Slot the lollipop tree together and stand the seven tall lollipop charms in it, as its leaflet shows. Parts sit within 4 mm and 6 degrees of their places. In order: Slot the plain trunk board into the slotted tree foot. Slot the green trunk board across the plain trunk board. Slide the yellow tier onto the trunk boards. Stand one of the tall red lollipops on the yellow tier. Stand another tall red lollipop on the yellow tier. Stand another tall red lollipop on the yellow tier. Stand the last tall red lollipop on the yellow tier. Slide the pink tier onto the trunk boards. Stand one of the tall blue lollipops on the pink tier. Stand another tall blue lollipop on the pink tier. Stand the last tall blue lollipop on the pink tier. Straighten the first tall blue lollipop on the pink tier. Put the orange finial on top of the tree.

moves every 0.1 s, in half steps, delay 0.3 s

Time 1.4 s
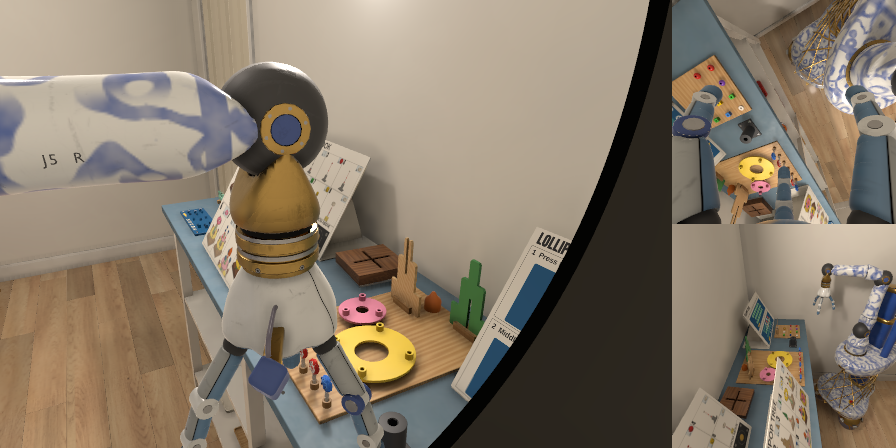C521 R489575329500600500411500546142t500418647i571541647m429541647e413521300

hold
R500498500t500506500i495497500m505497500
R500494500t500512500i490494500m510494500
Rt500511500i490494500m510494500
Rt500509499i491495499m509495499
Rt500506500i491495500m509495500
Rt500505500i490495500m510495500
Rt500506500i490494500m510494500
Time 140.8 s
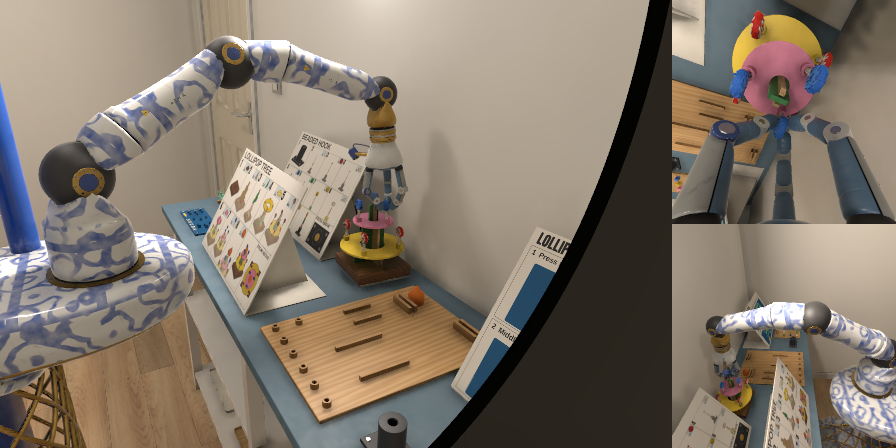C521 R528590510510599498594491533014t500484645i512507645m488507645e448510483

R503500497504498506500
hold
R500500500
hold
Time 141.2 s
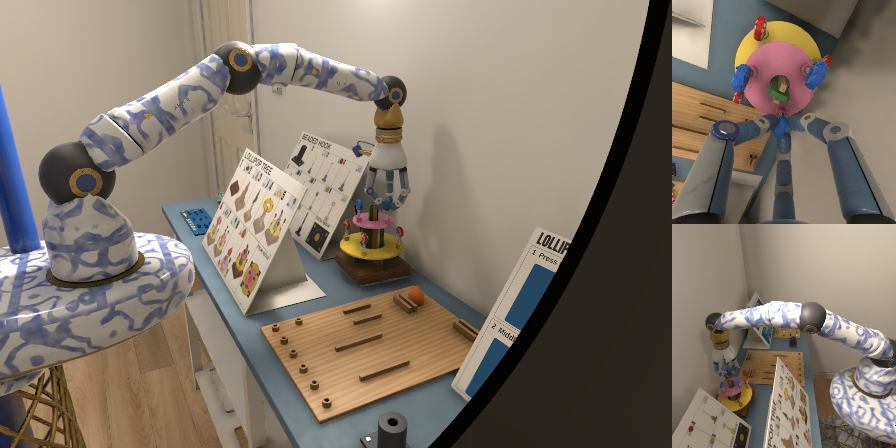C521 R529589510503600502594496534014t500484645i512507645m488507645e452512480

hold
hold
Rt500501500i499499500m501500500
Rt500501500i499500500m501500500
Rt500499500i501501500m499500500
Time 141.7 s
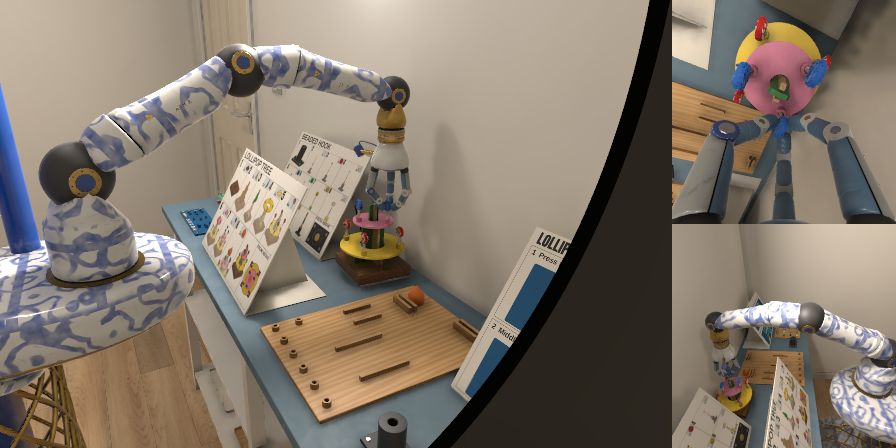C521 R529590509502600503594497535014t500484645i512507645m488507645e453513480

Rt500498500i501501500m498501500
hold
Ri501500500
Ri503501500m498501500
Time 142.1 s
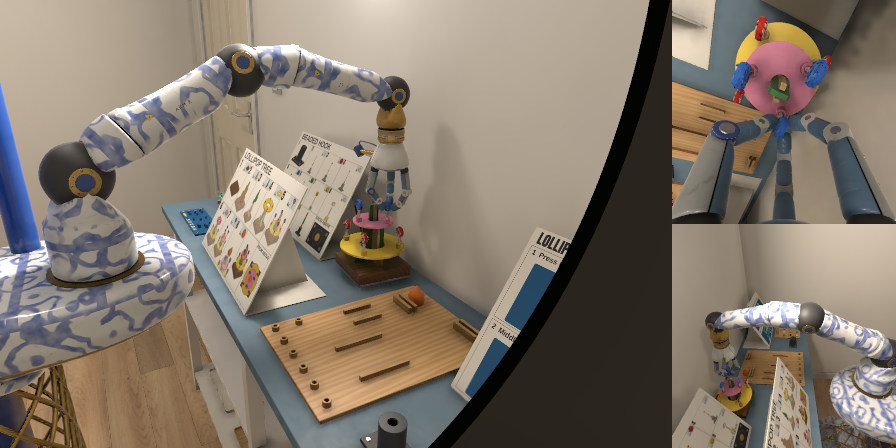C521 R529590509502600503594497534015t500483646i512507645m487508645e453513480

Rt500499501i504502501m498501501
R500488500t500497501i505503501m496502501
R500470500
R501460498500498500500
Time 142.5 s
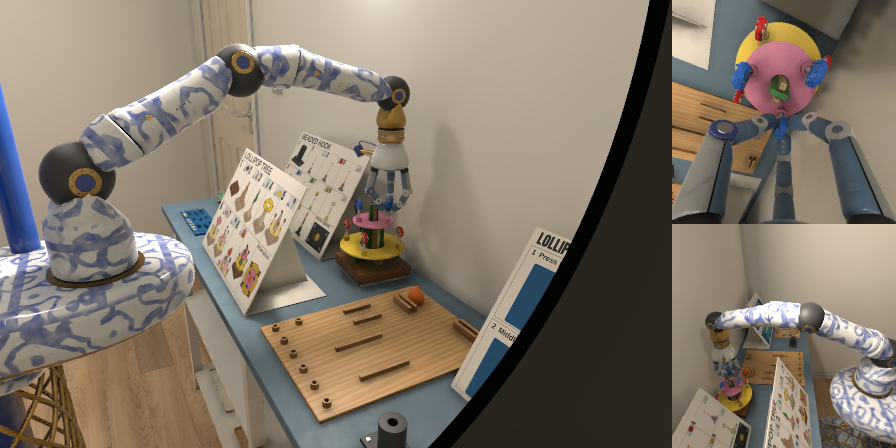C521 R529590509502600503594497534019t500482646i514508645m485509645e453513480

R501460496500496500500
R507470483500486500500
R517484462497470501500
R526508439497454501500
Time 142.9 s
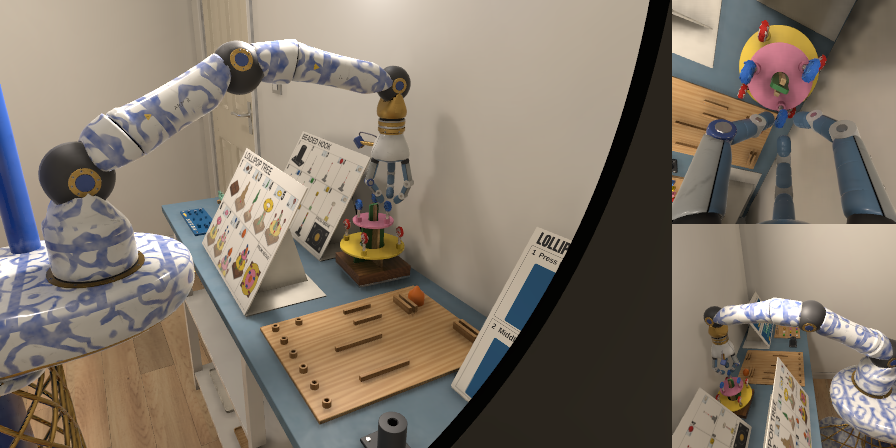C521 R529583509502600503593497536026t500479647i518510646m482510646e452512479

R529536426498440499500
R527556425498432499500t500497500i503502500m497502500
R527570427497430501500
R525582430497430501500t500495500i504503500m496503500
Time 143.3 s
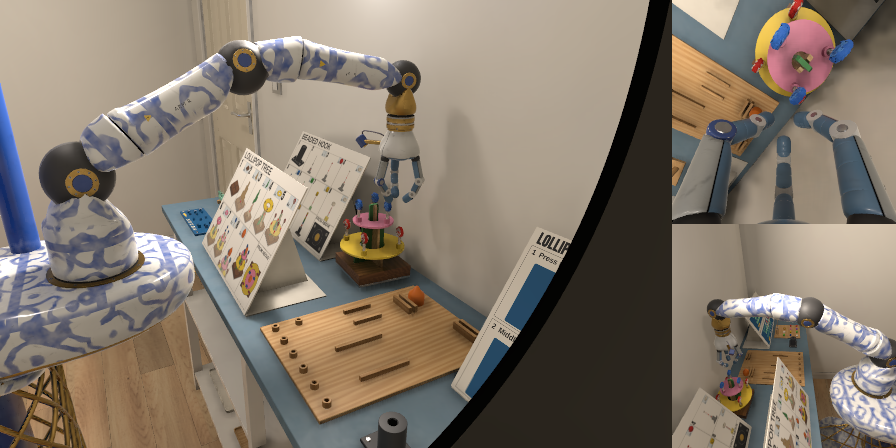C521 R533583500501600503581498559026t500479647i518511646m482510646e455511474

R523590432498430499500t500495500i504503500m496503500
R520590437498436499500t500495500i504502500m496502500
R516586448498446499500t500494500i505503500m495503500
R512574464498460499500t500496500i504502500m496502500
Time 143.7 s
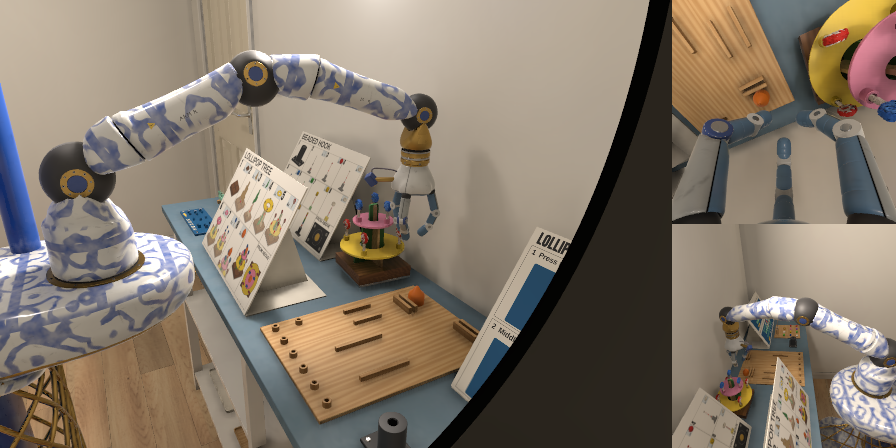C521 R539596486500600501546499589033t500476647i521512646m479512646e461516467

R506552479500478500500
R502530490500492500500
R501512498
hold
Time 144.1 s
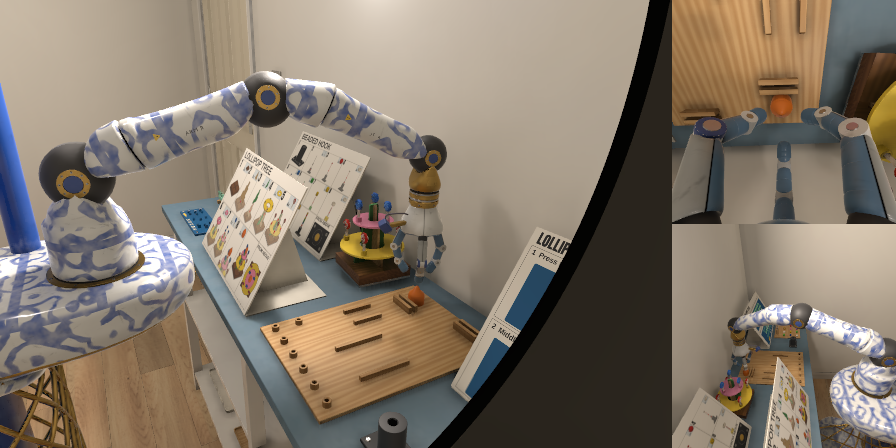C521 R543616474499600500505500600046t500468647i527516647m473516646e467524461

R500498500501500498500
R500498500
hold
hold
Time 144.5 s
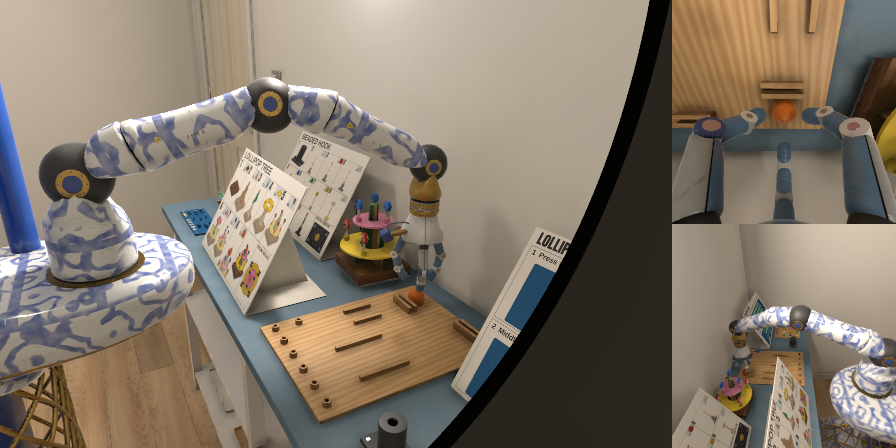C521 R543619473499600500503500600047t500468647i527516647m473516646e468527460

R501504503t500502499i498499499m502499499
R503512503t500507498i493495498m507496498
R503520503t500502500i498499500m502499500
R504524501498500499500t500506499i493496498m507496498
R502528501t500497501i503502501m497501501
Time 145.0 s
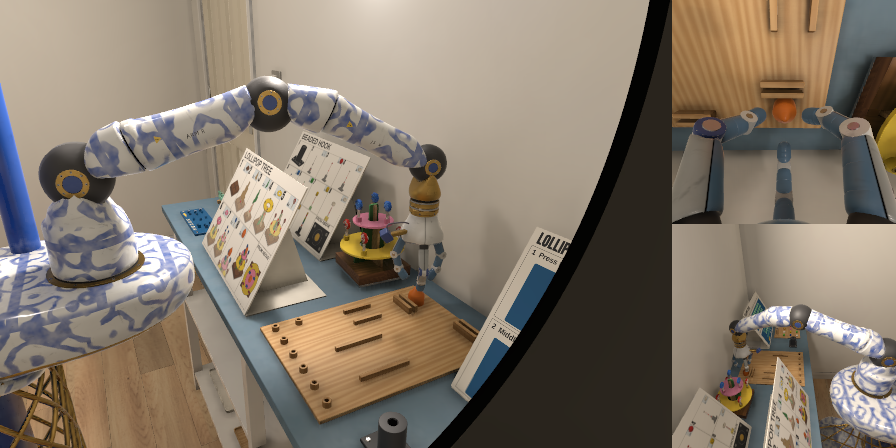C521 R543619474500600500503500600047t500469647i527516646m473516646e468526460

R500530500e503520508
R500526500e502516507
R500520500i502501501
R500510500
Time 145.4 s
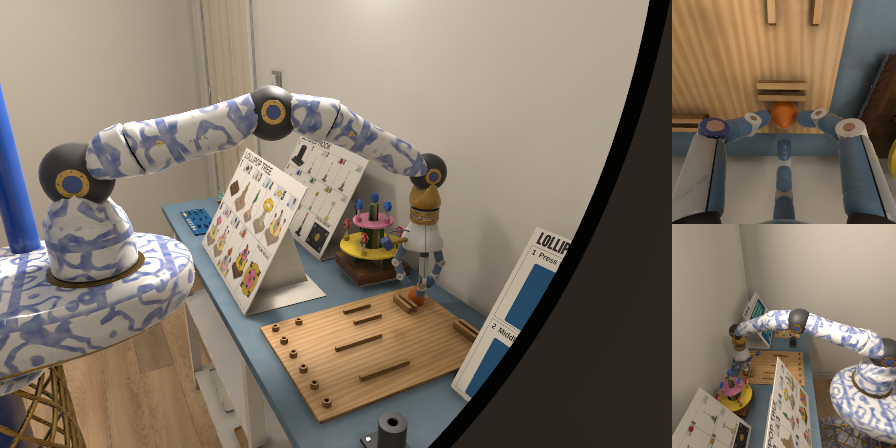C521 R543624474500600499503501600035t500474646i522513645m478513645e469531461

hold
hold
Rt500502500i497498500m502499500
Rt500508500i493496500m507497500
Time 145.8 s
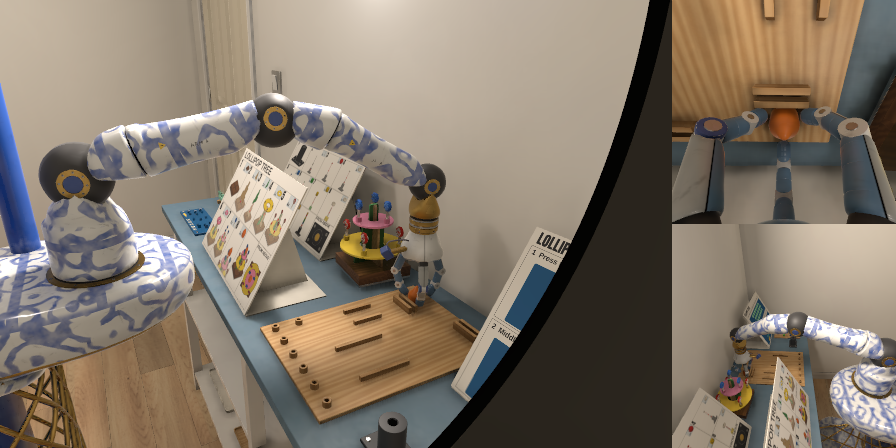C521 R543629474500600499503501600044t500470646i526515647m474515646e470533462

Rt500512500i489494500m510495500
Rt500512500i490494500m510495500
Rt500501499i496498498m502498499
Rt500506496i490494494m508495495
Rt500511493i484491490m515491491
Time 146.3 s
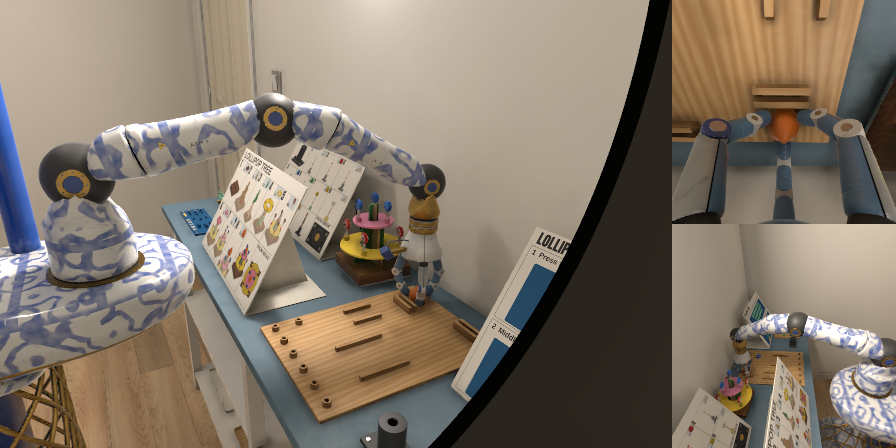C521 R543629474500600499503501600036t500474647i522513647m477513646e470533462

Rt500513494i484491491m516491491
Rt500512495m516492492
hold
hold
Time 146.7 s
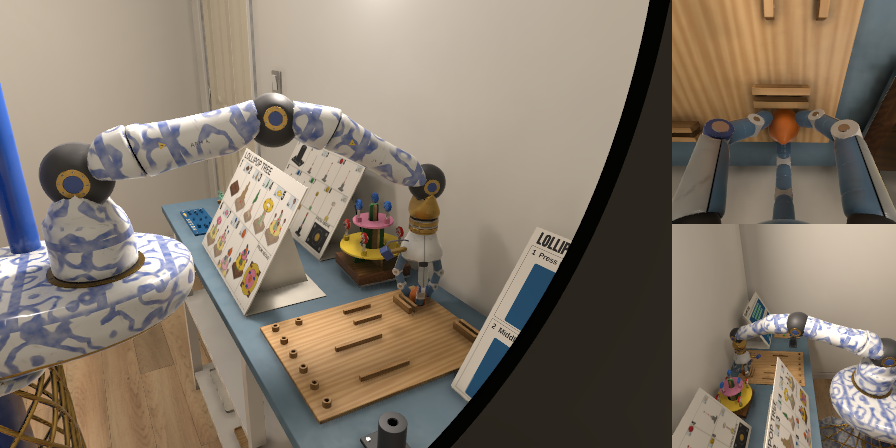C521 R543629474500600499503501600031t500477647i520512647m479512646e470533462

R500482500
R499464502
R493452506
R489446513
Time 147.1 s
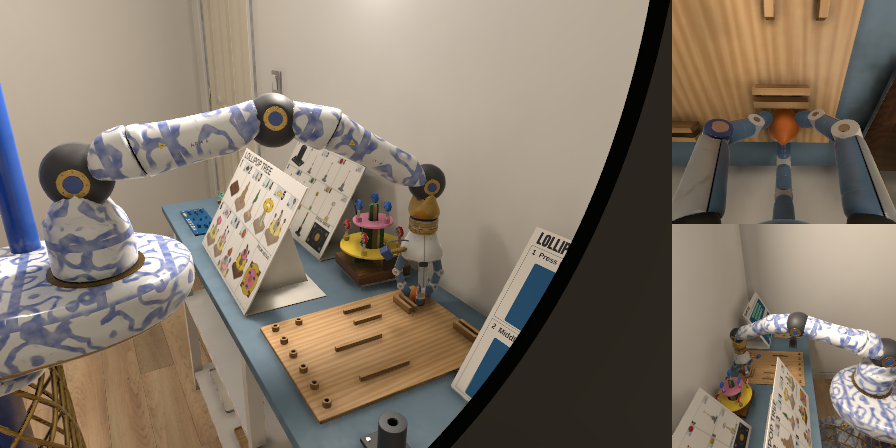C521 R543629474500600499503501600030t500477646i520511646m479511646e470533462

R476428527500502500500
R464412542499504502500
R455404555499504502500
R450402562502504501500
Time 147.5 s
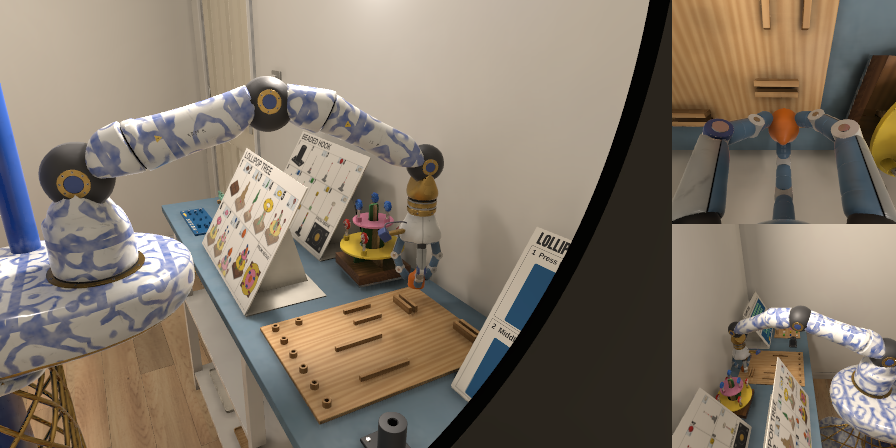C521 R542618476500600500503500600030t500477646i520511646m479511646e468526462

R446404565501506503500
R447406569499506502500
R450414577499506502500
R456428584e465482535
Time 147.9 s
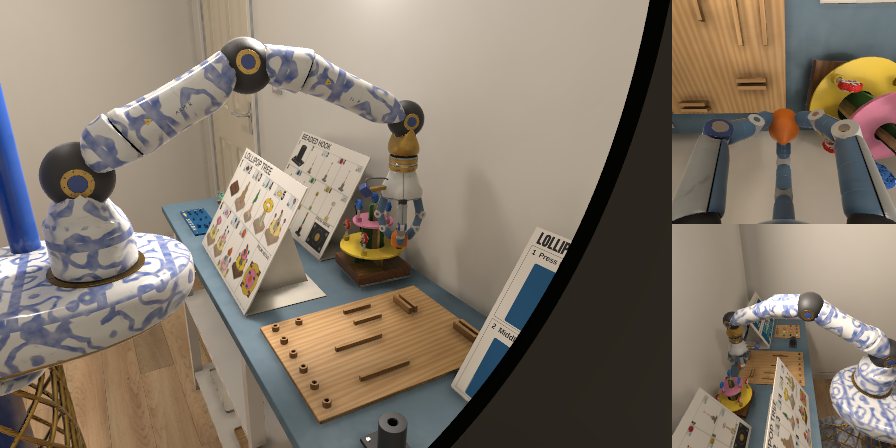C521 R532597488501600500506500600030t500477646i520511646m479511646e458510467

R473462584499504502500
R487494581
R497518552502502501500
R501526526502502501500
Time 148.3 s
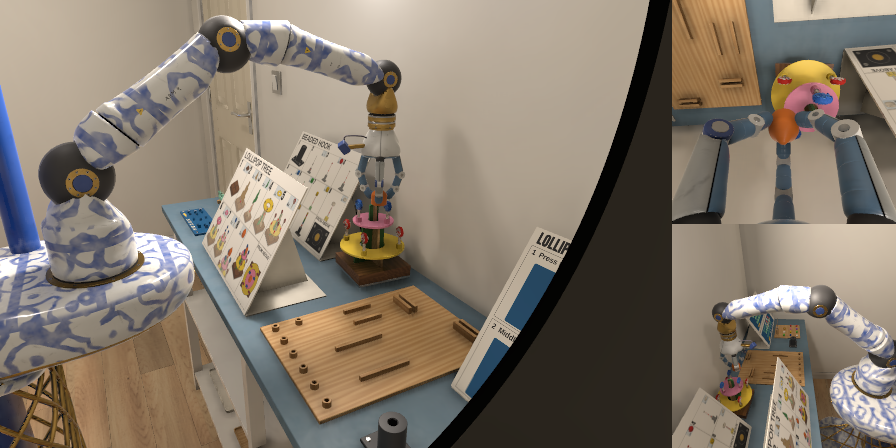C521 R522580505500600500510500599030t500477646i520511646m479511646e448502473

R502516507i486491493
hold
hold
hold
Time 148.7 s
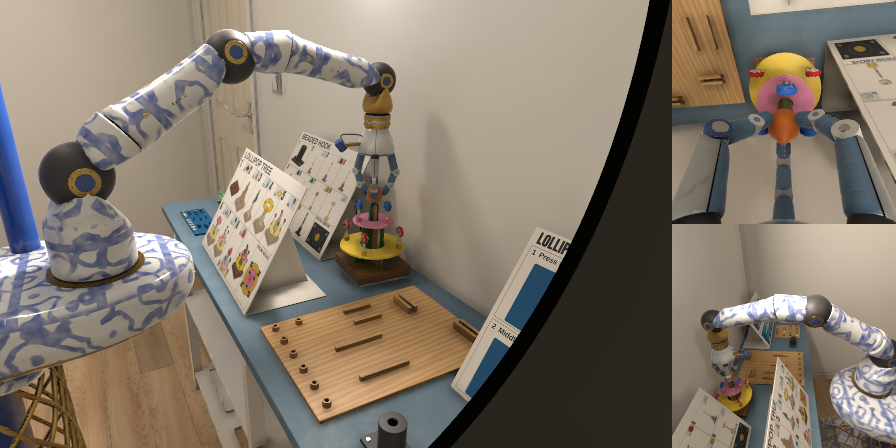C521 R521584515500600500512500599030t500477646i520511646m479511646e449507479

R500500500
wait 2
R500504500498500499500
R499510502
R499512502499500497500
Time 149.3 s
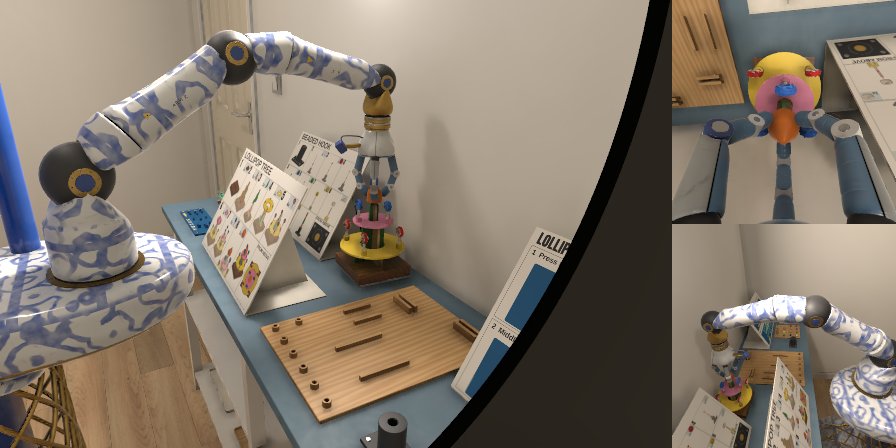C521 R521584515500600500512500599030t500477646i520511646m480511646e449507479

R498510499
R498510499500500500500
R500512500
R502512501
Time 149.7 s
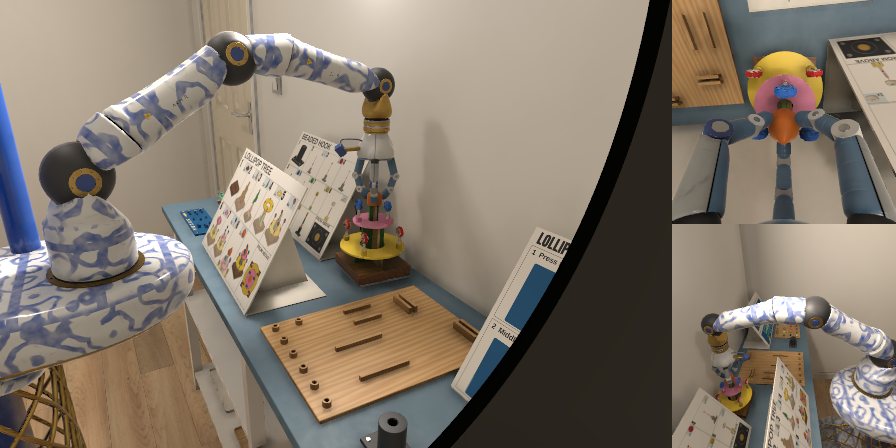C521 R521586515501600499512501599030t500477646i520511646m480511646e449508479

R500512500
R500510500
R500508500
hold
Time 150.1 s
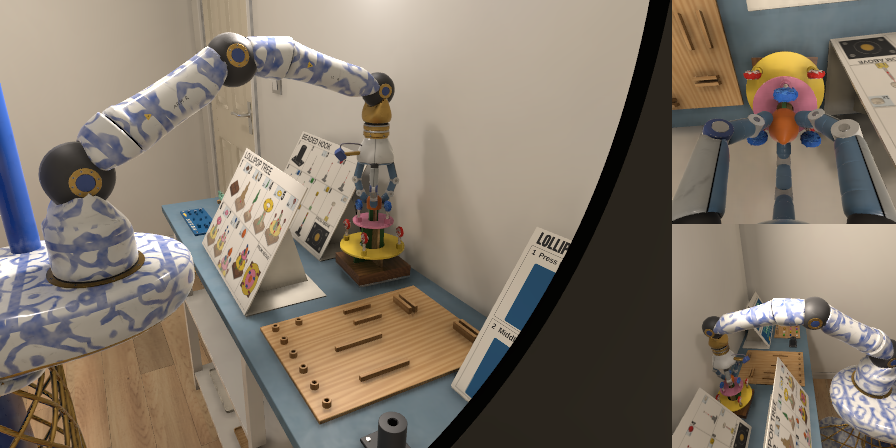C521 R521589515501600499512501599030t500477646i520511646m480511646e449508480

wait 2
Rt500506498i492496497m508496497
Rt500500499i499500500m501500500
Rt500499500i501500500m499500500
Rt500498500i501501500m499501500
Rt500498500i502501500m498501500
